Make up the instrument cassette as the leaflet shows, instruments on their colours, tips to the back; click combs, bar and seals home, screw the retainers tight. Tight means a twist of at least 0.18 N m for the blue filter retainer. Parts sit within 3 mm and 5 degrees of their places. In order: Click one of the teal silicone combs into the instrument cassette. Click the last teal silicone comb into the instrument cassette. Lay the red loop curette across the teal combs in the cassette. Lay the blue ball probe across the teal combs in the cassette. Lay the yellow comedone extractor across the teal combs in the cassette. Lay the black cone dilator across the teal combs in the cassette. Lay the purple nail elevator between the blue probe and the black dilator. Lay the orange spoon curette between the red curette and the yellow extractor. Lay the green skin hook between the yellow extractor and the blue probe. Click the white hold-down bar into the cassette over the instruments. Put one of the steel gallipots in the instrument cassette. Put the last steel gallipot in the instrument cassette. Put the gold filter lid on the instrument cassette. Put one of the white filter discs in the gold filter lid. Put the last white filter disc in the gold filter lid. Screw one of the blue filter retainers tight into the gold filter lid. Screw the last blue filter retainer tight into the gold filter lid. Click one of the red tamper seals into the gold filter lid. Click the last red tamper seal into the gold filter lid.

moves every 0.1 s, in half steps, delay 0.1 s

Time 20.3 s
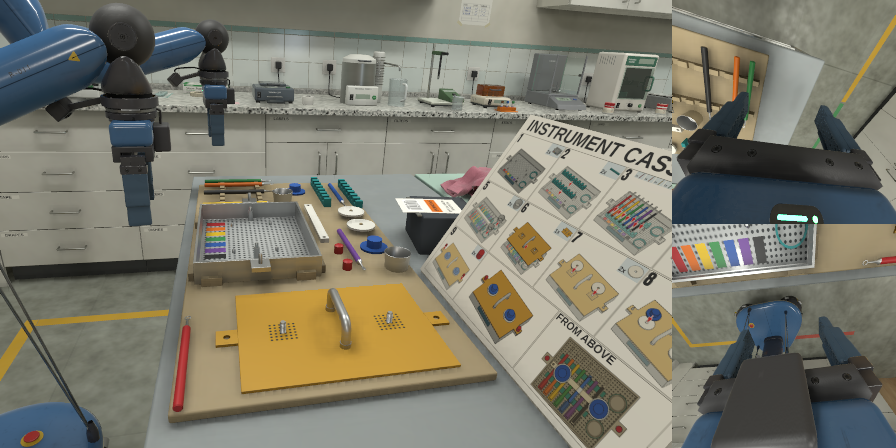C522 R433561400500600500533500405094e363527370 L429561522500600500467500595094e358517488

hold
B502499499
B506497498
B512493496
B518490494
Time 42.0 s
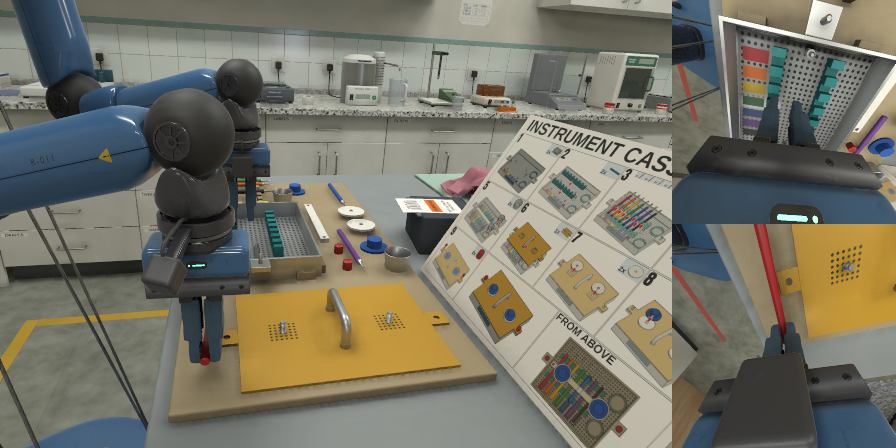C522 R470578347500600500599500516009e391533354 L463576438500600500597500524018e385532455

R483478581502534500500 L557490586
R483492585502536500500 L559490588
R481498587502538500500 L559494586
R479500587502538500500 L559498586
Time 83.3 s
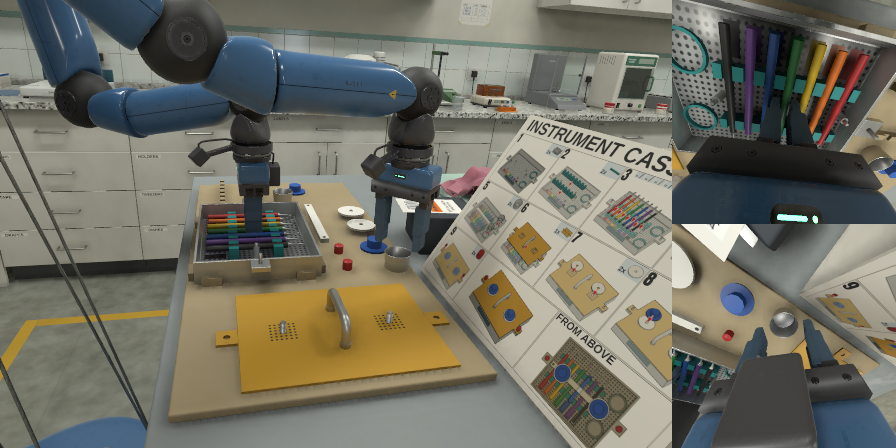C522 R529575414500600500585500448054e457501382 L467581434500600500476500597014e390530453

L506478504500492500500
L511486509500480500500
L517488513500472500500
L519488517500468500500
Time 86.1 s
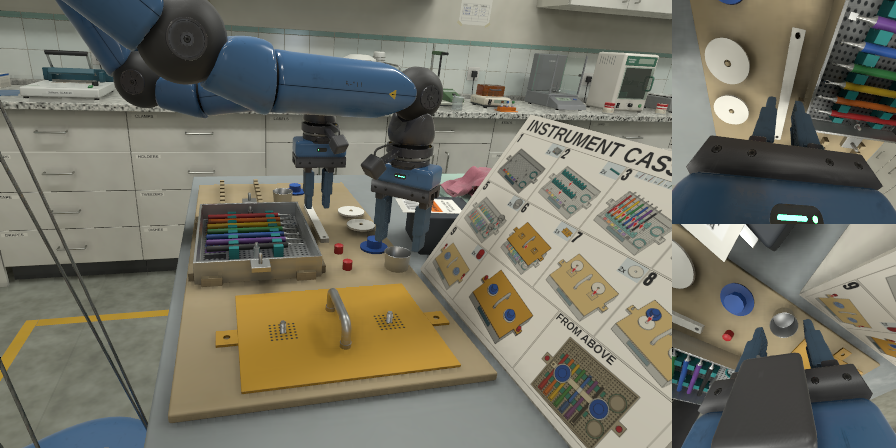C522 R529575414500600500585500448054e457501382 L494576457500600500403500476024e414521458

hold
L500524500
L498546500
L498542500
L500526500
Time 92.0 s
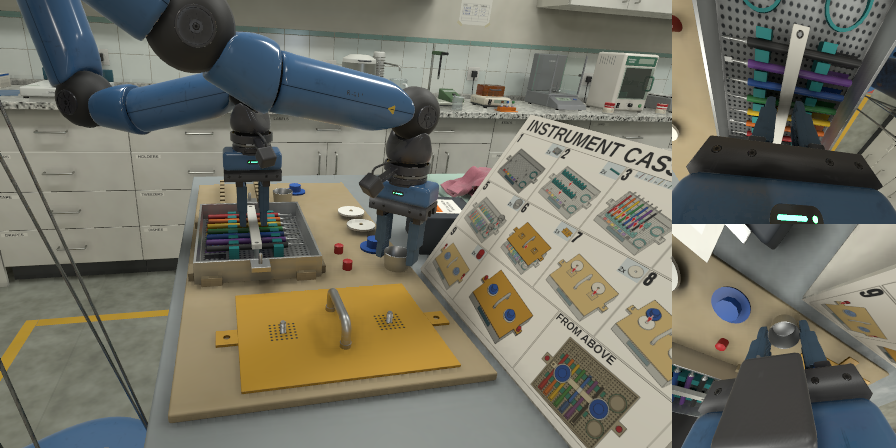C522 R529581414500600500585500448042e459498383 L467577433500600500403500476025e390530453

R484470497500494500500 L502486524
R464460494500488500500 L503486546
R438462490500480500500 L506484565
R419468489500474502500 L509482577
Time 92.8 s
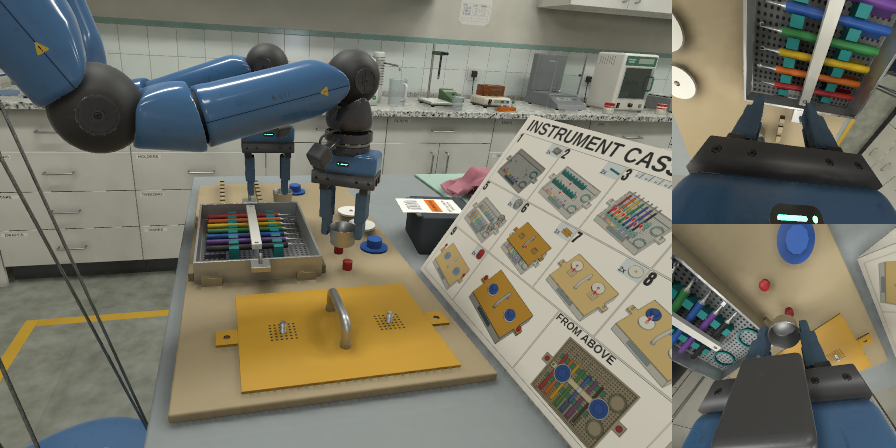C522 R504570410500600501597500476042e435521374 L470570459500600500403500476054e392530458

R417504489498472500500 L511512585
R435506490500478500500 L511516581
R456506493500486502500 L510516569
R474506496500492502500 L507512555
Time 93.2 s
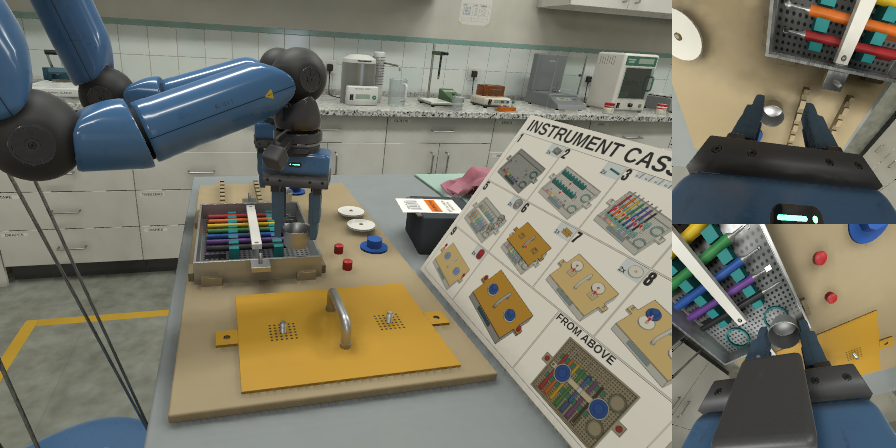C522 R487571407501600500600499495042e420528369 L473573477500600500403500476054e395529463

R488504497 L506508536
R496502498500498500500 L505504520
L501502510
hold
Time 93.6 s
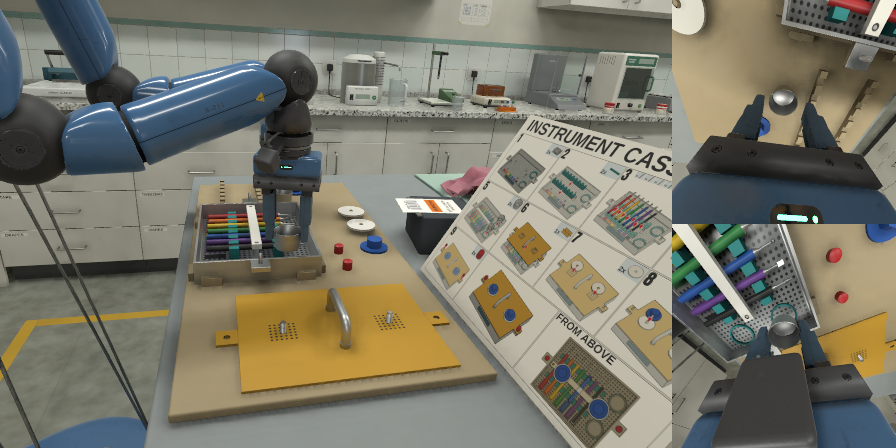C522 R485572407500600500600500498042e417529368 L474575484500600500403500476054e397528466

hold
hold
R500524500 L500510498
R500546500498500500500 L500524500
R500540500 L500530500
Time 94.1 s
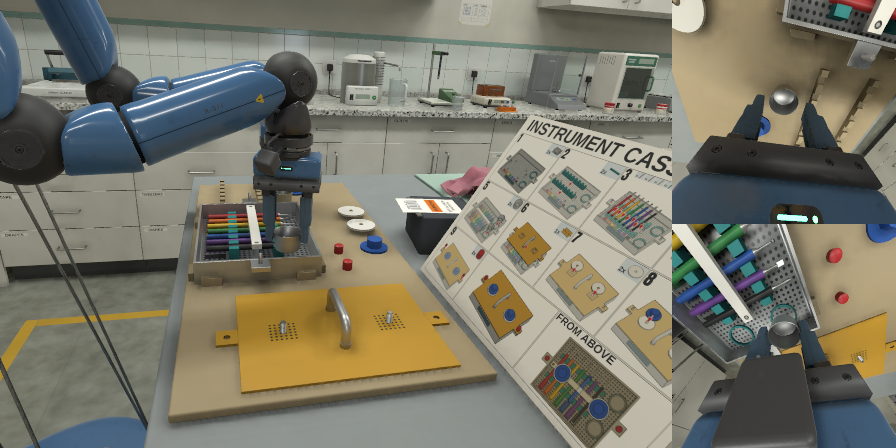C522 R485574407500600500600500498042e417529367 L474576484500600500403500476054e397528466

R500520500 L500530500
R498510498 L500518500
R498508498
R500504500
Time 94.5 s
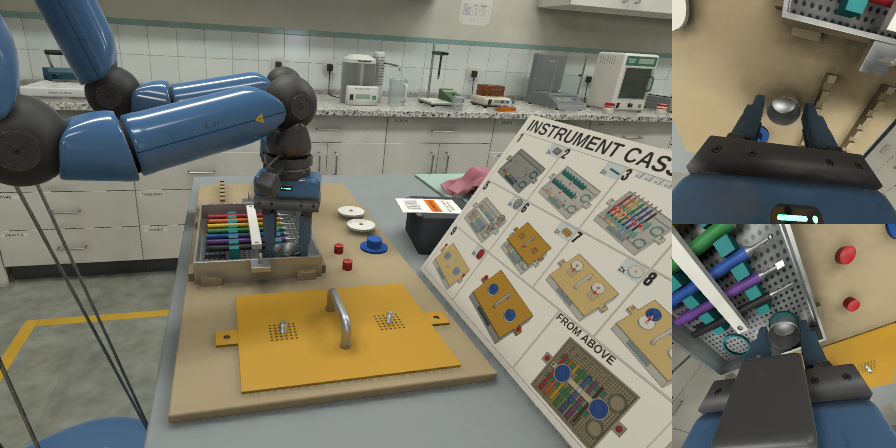C522 R485580407500600499600500498042e416529367 L474582484500600500403500476054e397529466

hold
L500500500
hold
R500500500500500500510 L500500500500500500460
R500500500500500500509 L498500500500500500460
L498498500500500500460
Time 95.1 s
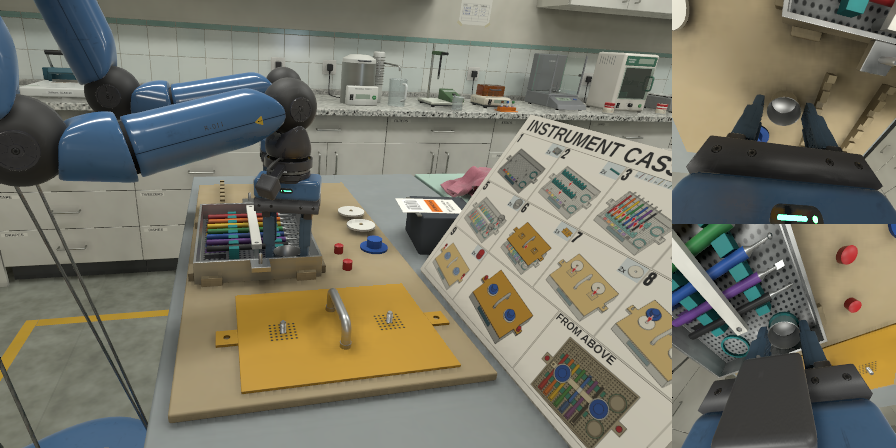C522 R485581407500600499600500498042e416529367 L474582484500600500403500476054e396529466

L500498500
hold
L500500500500500500460
R498496500 L500498500500500500490
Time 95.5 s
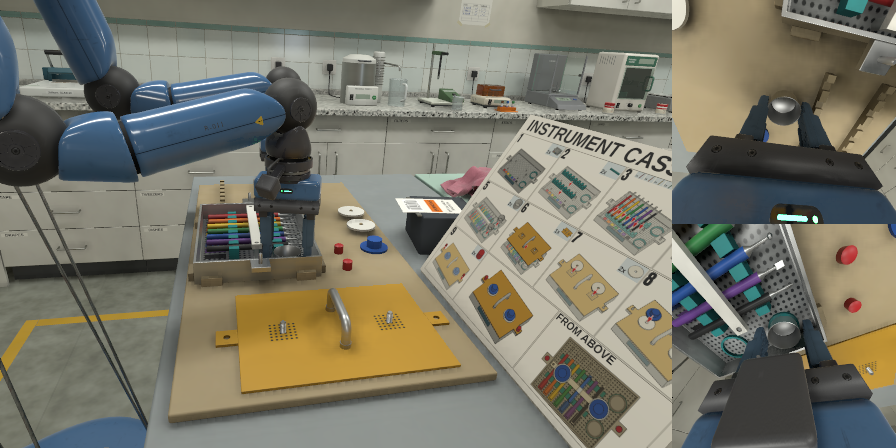C522 R485581407500600499600500498051e416529367 L474581484500600500403500476042e396529466

R498480500 L500492500500500500490
R500464496500500500483 L500482496500500500490
R511464479500496500500 L497470478
R523472459500492500500 L493460455
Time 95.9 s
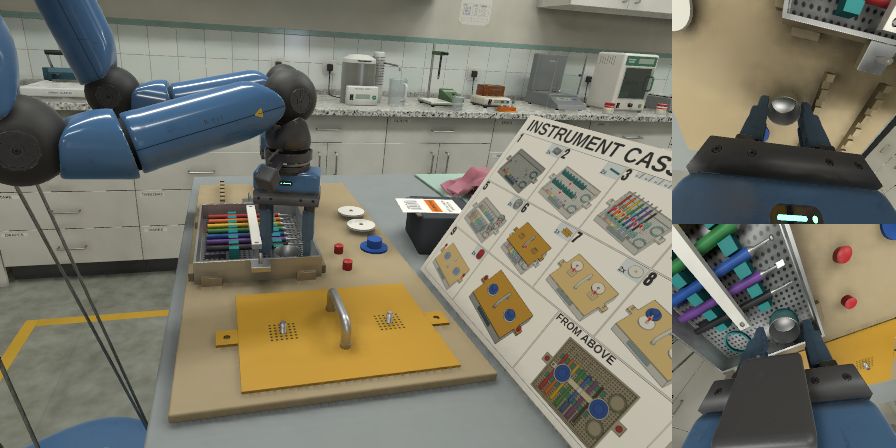C522 R485576407500600499600500498051e416529367 L474580484500600500403500476042e397529466

R532480440500488500500 L490458431
R539486426500484500500 L489462413
R543490419500484500500 L486476401
R543490417500484500500 L485488395
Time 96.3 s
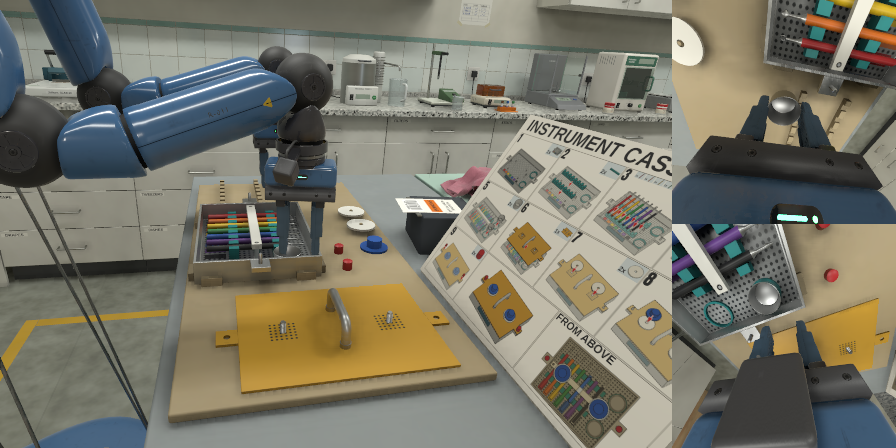C522 R491572394500600499600500507034e419529365 L472571470500600500403501476042e394529462

R541492420500484500500 L485496393
R539496426500486500500 L487502393
R534498438500488500500 L487504393
R527500450498490500500 L485502391
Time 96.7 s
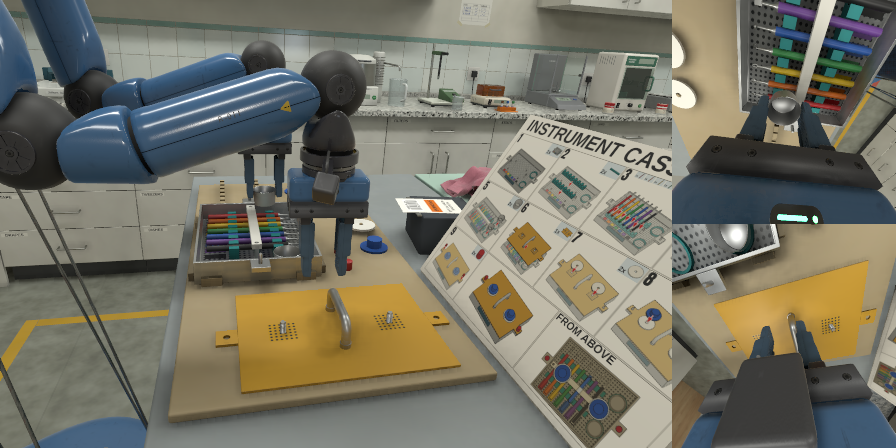C522 R501570377500600500598500518034e424528360 L469570447500600501403500476042e392530456

R516502467498494498500 L485502391
R509502481500496498500 L487502393
R504500492 L486502397
L488502403
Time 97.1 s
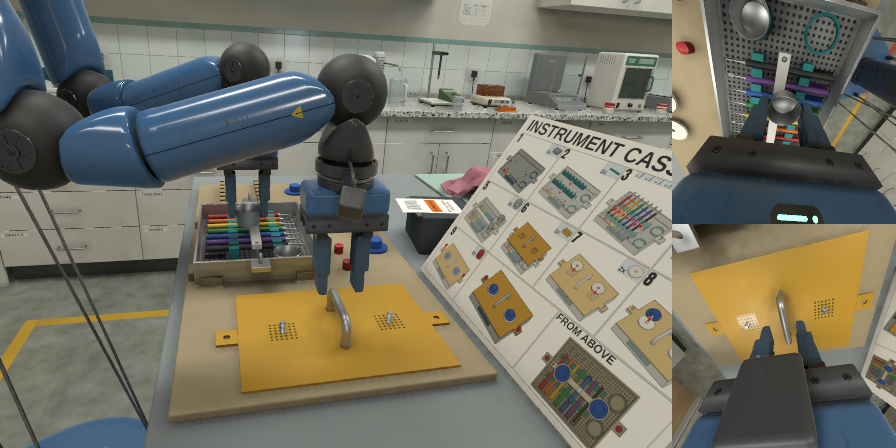C522 R505571369500600500597500524034e427527358 L466570423500600501403500476042e393529450

L489504419
L492504437
L495504458
L498502474
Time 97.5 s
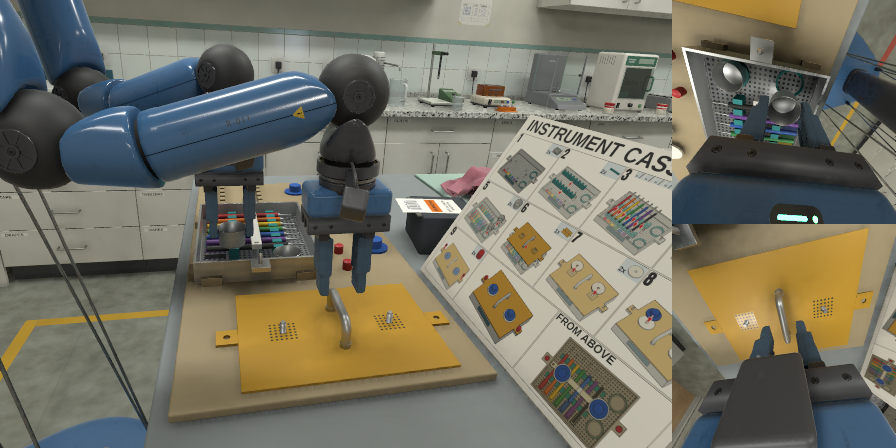C522 R505571369500600500597500524034e427527358 L463571405500600501403500476042e395528444

hold
L498500498
hold
hold
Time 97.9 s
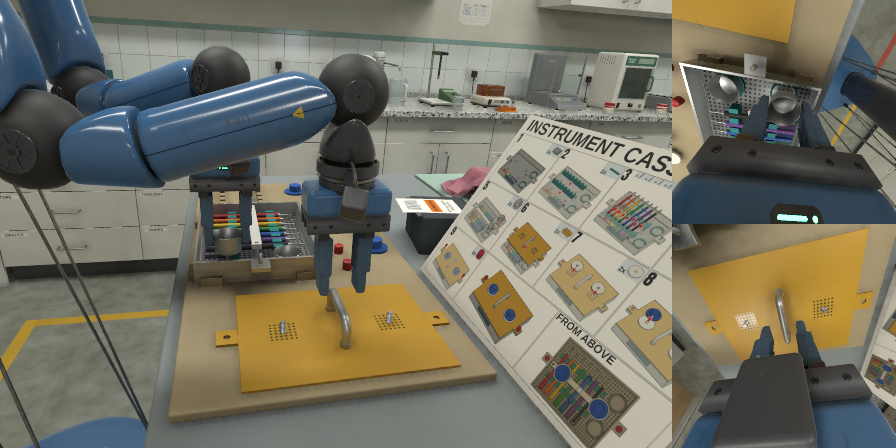C522 R505571369500600500597500524034e427527358 L463572402500600500403500476042e396527442

R498512498 L500524502498500502500
R498524498 L500546502
R500532500 L500540502
R500534500 L500520500498500500500
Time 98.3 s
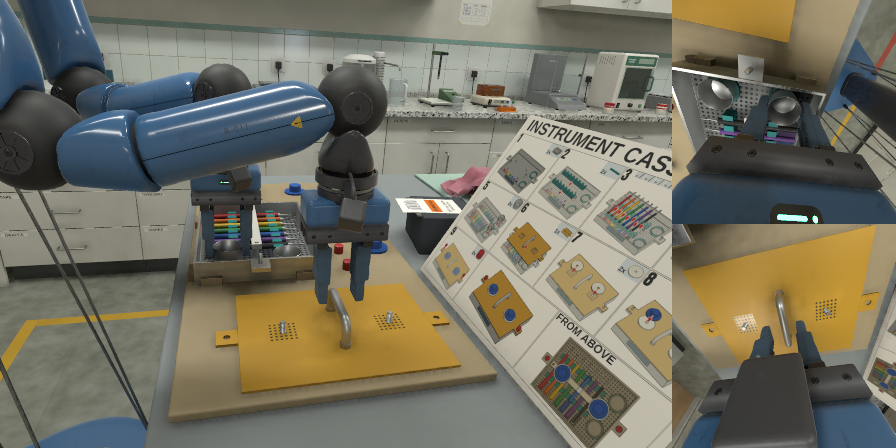C522 R505574368500600500597500524034e427527358 L463578402499600499403499476042e395528443

R500532500 L500510500
R500524500 L500508500
R498514500
hold
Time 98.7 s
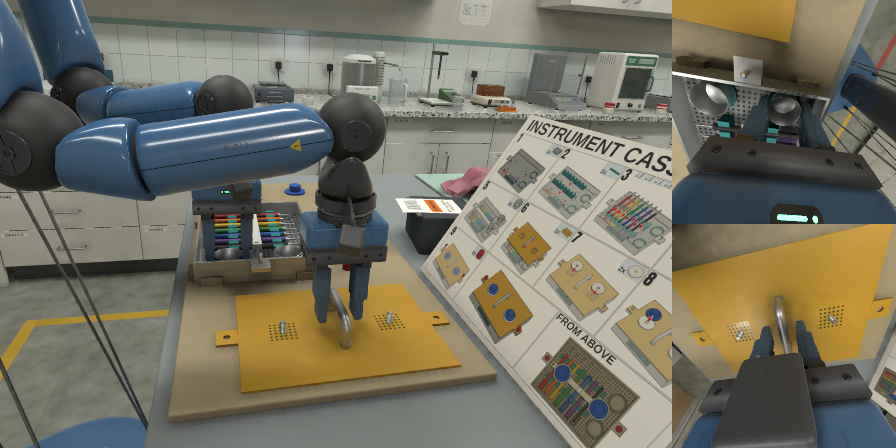C522 R505581368500600500597500524034e426527358 L463580402499600498403499476042e395528443

L500500500
hold
R500498500500500500466 L500500500500500500510
L500500500500500500509
hold
R500500500
hold
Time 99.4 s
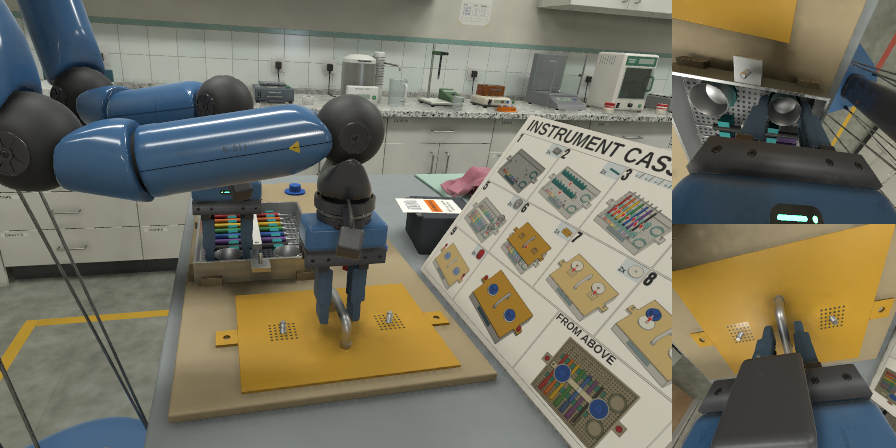C522 R505581368500600500597500524022e426527358 L463580402499600499403499476042e395528443

hold
R500498500 L500498500
R500486500 L500484500
R500470500 L502468504500500500515
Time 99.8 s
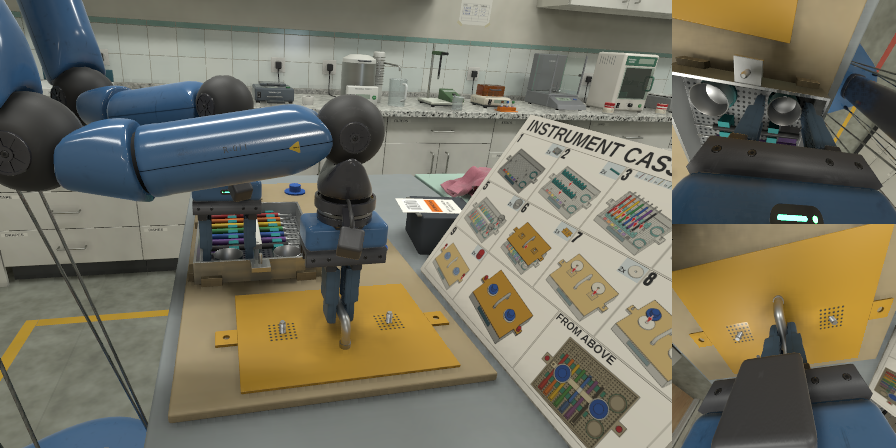C522 R505581368500600500597500524011e426527358 L463580402499600499403498476051e395528443

R500460500 L515468523
R498456502 L531478546
R495452510500506500500 L544488565
R491450521500514500500 L553496577
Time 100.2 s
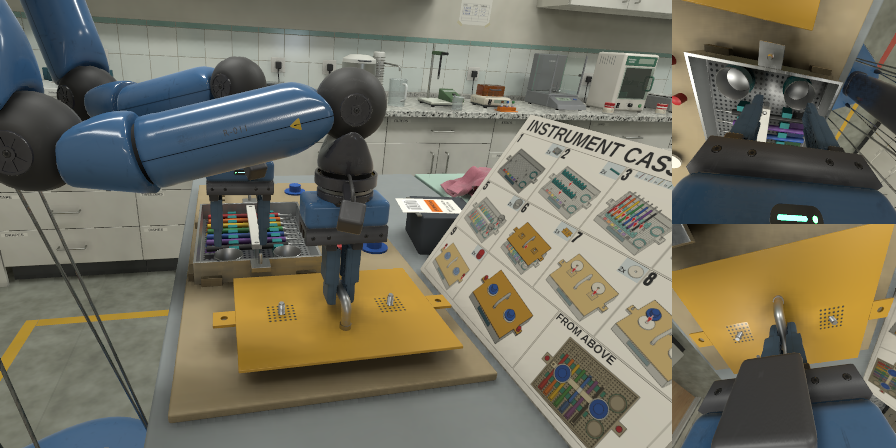C522 R505573368500600500597500523011e426527358 L468574409499600498403499476064e397527444

R484458533500524500500 L559498586502500498500
R477468543500532500500 L561498588
R473480548500534500500 L559500586
R471492548500536500500 L561498586
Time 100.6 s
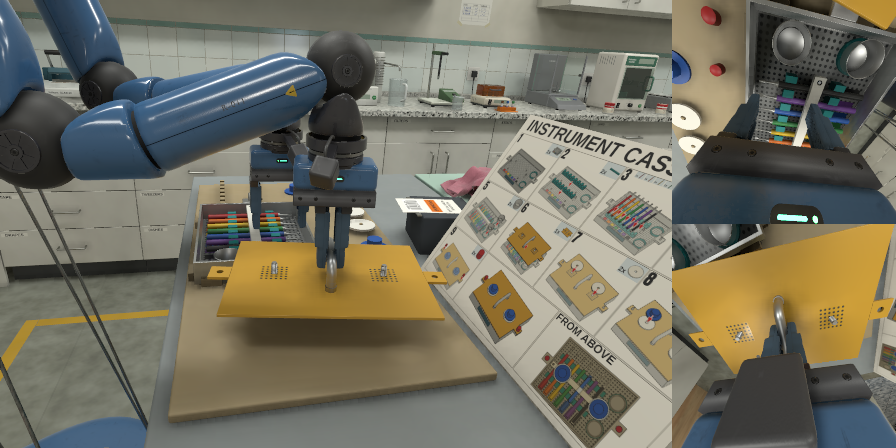C522 R501565376500600500600500503011e426527360 L481574427499600499403499476066e404525448

R471498548500536500500 L561498586
R471498548500536500500 L561500586
R473496550502536500500 L559502586
R473498550502536502500 L559502586502500498500
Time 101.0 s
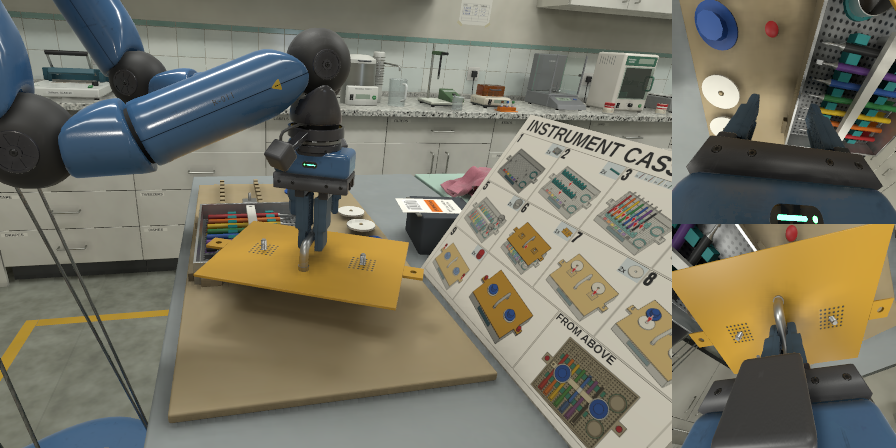C522 R495565387501600500597499475011e422528363 L495574446499600499403499476066e414521454

R471498548500536502500 L557506584
R471498548500536500500 L555508578
R471496548500536500500 L544510563
R471496548500536500500 L535510548
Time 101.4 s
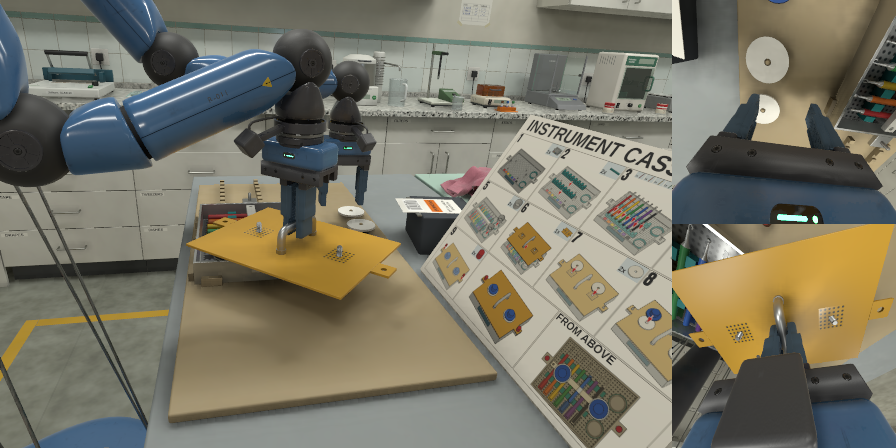C522 R489565398500600500586500448011e419529365 L507576464499600499403499476066e426513460

R473496548500536500500 L522508533
R473496548502536500500 L513504519
R471496548502536500500 L505502508
R471496548500536500500
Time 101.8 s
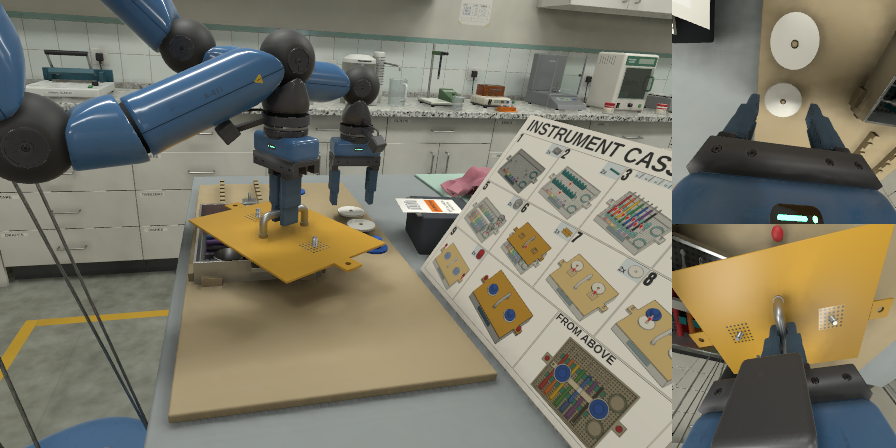C522 R483565409500600500568500426011e418529368 L512578471500600500403500476066e433506464

R471496548500536500500
R473496548500536500500
R473498546500534500500
R475498545502532500500
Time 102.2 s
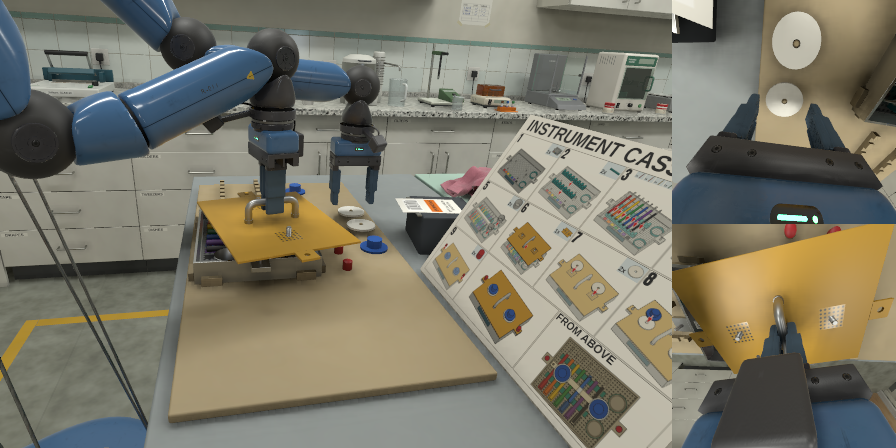C522 R477565420500600499544499410011e417529372 L512578471500600500403500476066e433506464

R478500537502528500500
R482502529500522500500
R489500519500514500500
R493498512500508500500
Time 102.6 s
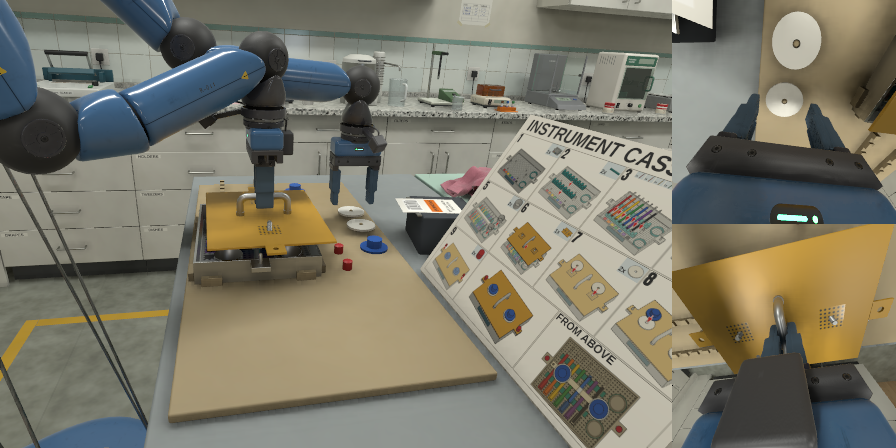C522 R472566427500600500526500403011e416528374 L512578471500600500403500476066e433506464

hold
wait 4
R498496500
hold
hold
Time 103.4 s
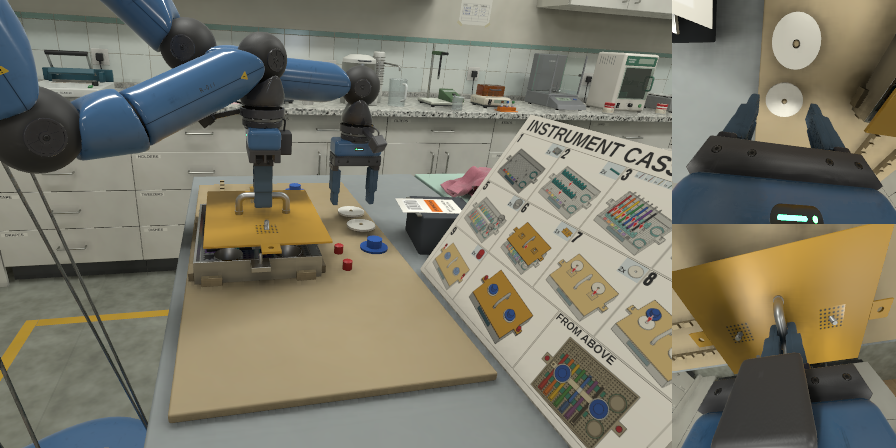C522 R472566428500600500524500403011e416528375 L512578470500600500403500476066e433506464

R492496498 L498510498
R484498495 L498520498
R484498495 L498522498
R486498497 L498518500
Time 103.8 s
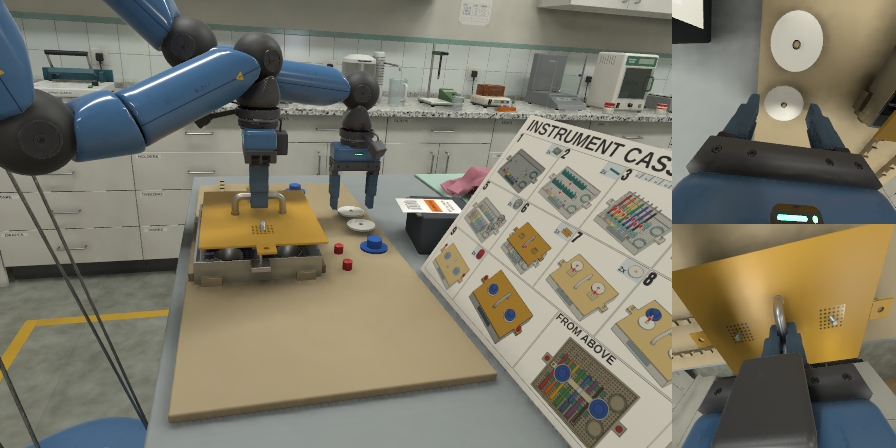C522 R470567428500600500524500403011e415528374 L512581470500600500403500476066e434506464

R490498497 L500512500
R494500498
R496508500 L500498500
R498516500
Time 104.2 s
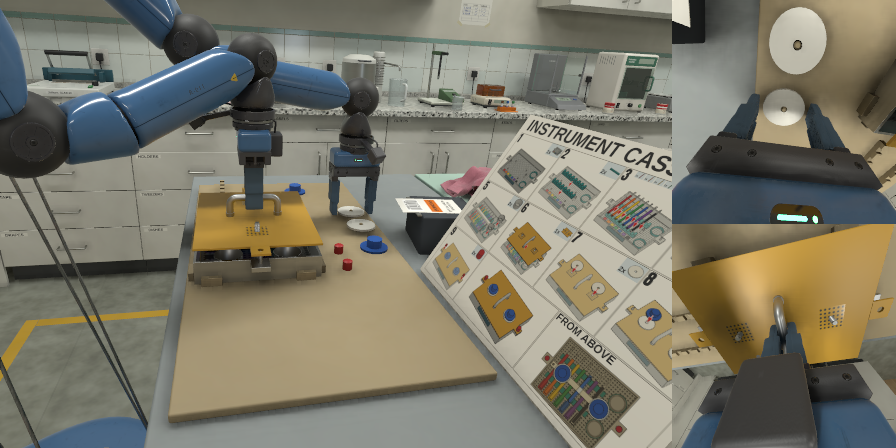C522 R468567427500600500524500403011e413529373 L512583470500600500403500476066e435505464

R498518500
R500514500
hold
hold
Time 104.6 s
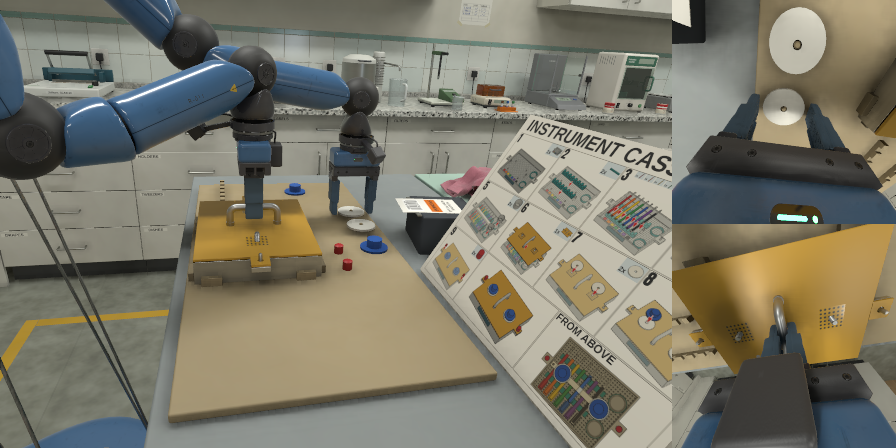C522 R468572427500600500524500403011e413529373 L512583470500600500403500476066e434505464

hold
R498500500500500500519 L500498500500500500460
L500498500500500500460
L498500500500500500460
L498500500
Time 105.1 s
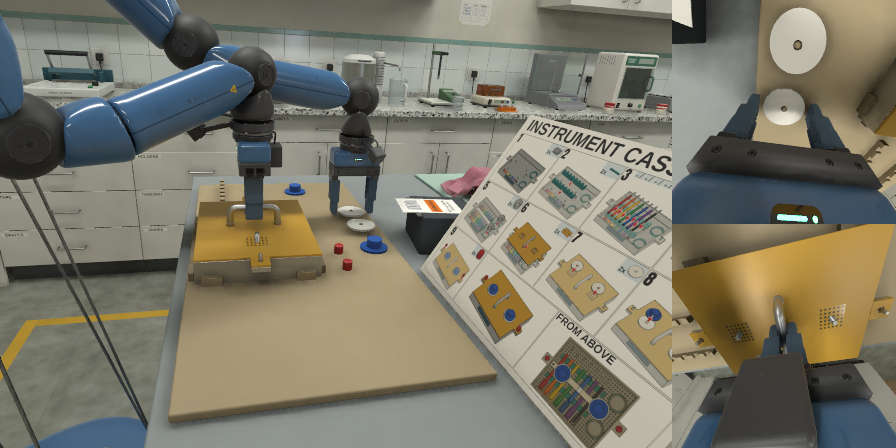C522 R468572427500600500524500403020e413529373 L512583470500600500403500476066e435505464

hold
L500498500500500500460
L500498500500500500490
L500500500500500500490
R500492498 L500500500500500500490
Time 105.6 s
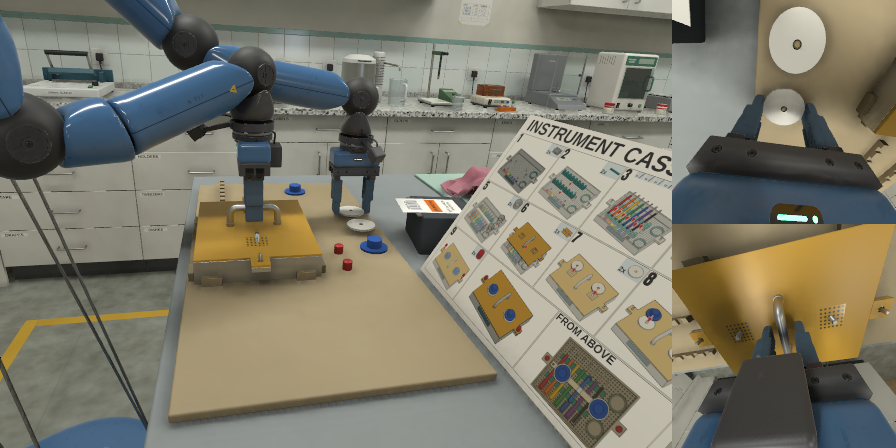C522 R468572427500600500524500403030e413529372 L512583470500600500403500476055e435505464

R500480498
R500470500 L500494500
R500468502 L500484500
R509472491500498500508 L488474493
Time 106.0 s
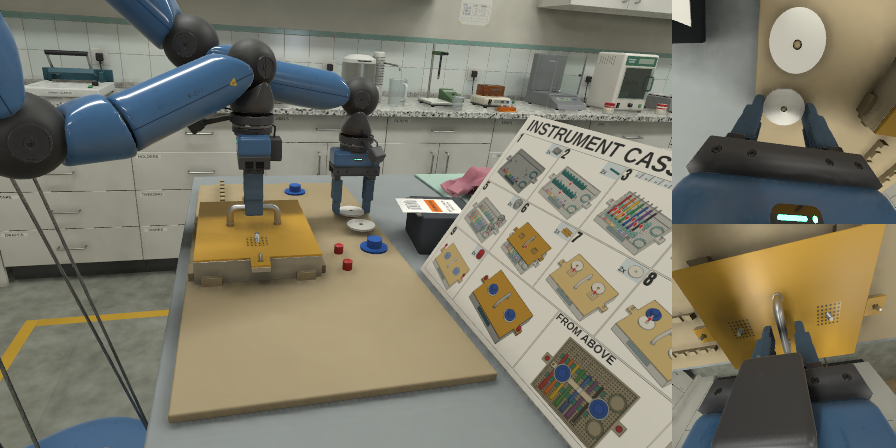C522 R468568427500600500524500403030e413529373 L512583470500600500403500476055e435505464

R524478469500492500500 L469470482
R537486448500486500500 L448470471
R548498433500482500500 L432470464
R557510423500480500500 L421474457
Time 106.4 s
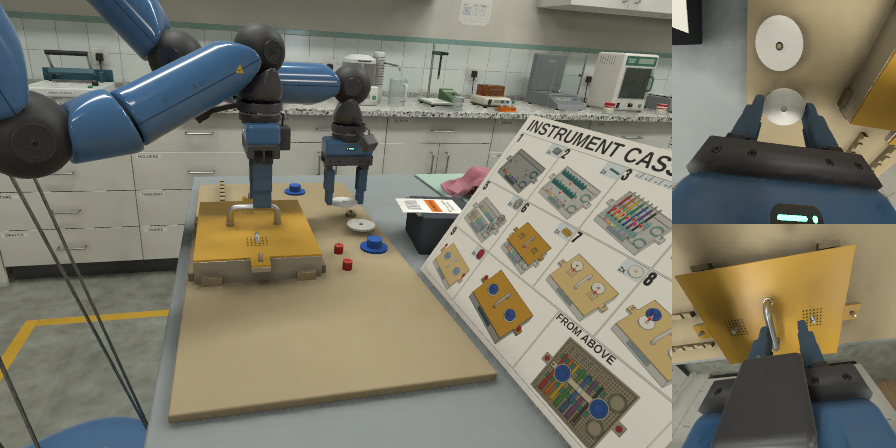C522 R473563421500600500529500404038e415529372 L506577467500600500403500476055e426513462

R559516422500478500500 L417480455
R561518422500478498500 L415484453
R561516422498478498500 L415486453
R561516422498478498500 L415488455
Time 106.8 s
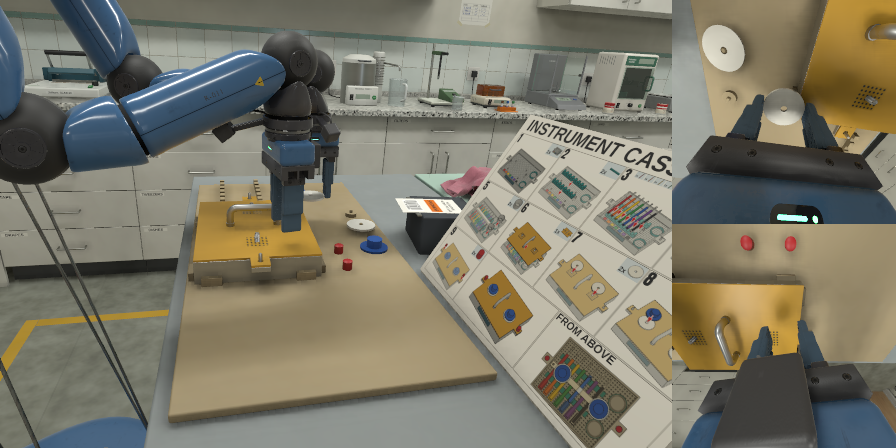C522 R486566404500600501544501410038e418529367 L488572457501600500403501476055e409524458

R561516422500478500500 L417490457
R559516422500478500500 L426496461
R557516425498480498500 L440502466
R550518433498482498500 L457506475
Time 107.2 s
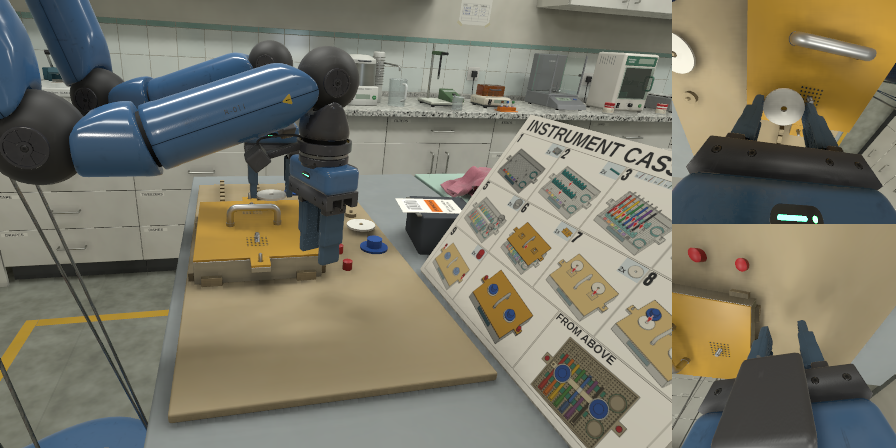C522 R499570387499600501559501419038e425527363 L471569448500600500403500476055e394530456

R541516446498486500500 L473506486
R530512462500490500500 L484504493500500500500
R519506477500492498500
R509504489
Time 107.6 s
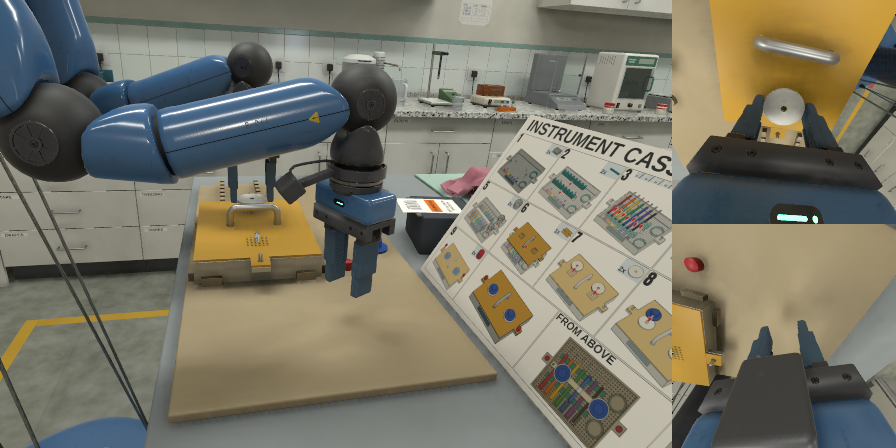C522 R508573375499600500568501426038e431525361 L464571444500600500403500476055e387531456

R502502496
hold
hold
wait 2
R502500502
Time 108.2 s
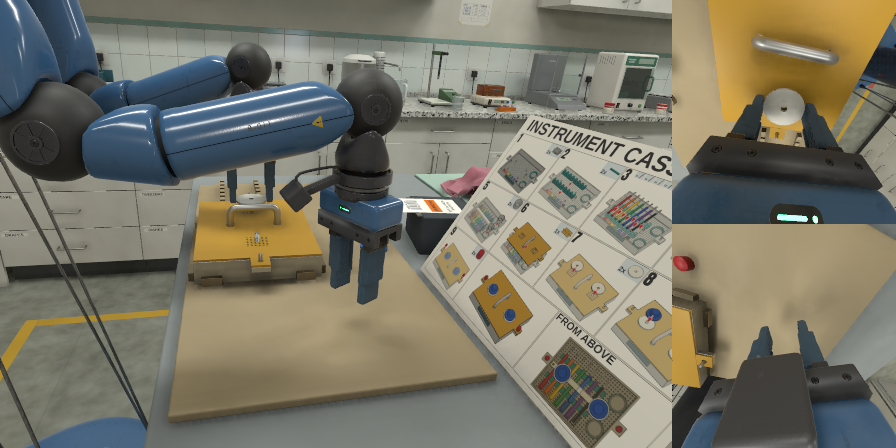C522 R510574373500600500569500427038e431525360 L464571444500600500403500476055e387531456

hold
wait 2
L500502500
L500506500
L500514500
